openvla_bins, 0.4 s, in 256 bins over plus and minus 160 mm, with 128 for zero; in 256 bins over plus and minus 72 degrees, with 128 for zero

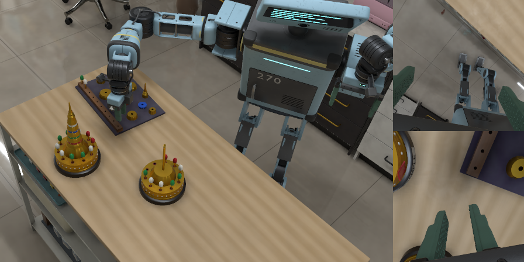R -280 -61 1709, -9 69 72, 32 -66 68, 29. L 475 -74 1418, -9 69 72, -94 -30 17, 110. Base. Camera 1356, 9 -69 -72

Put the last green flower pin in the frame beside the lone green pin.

86 85 173 127 131 131 66 128 128 128 128 128 128 255 128 128 128
